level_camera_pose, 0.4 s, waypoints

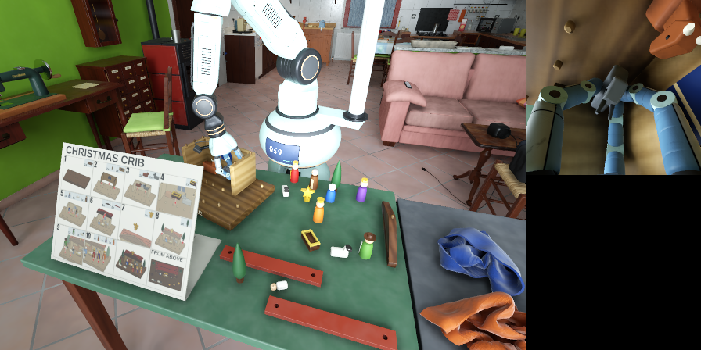R -100 495 793, 29 96 -1, 57 -16 80, 14, tips 0 -22 147, 7 9 144, -7 9 143. Base. Camera 559, 0 54 84, 100 0 0
R475624448529596499557484580014t500500500i500500500m500500500 B500500500

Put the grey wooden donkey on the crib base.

R475625448529596499557484580000t500513495i495492496m505492496
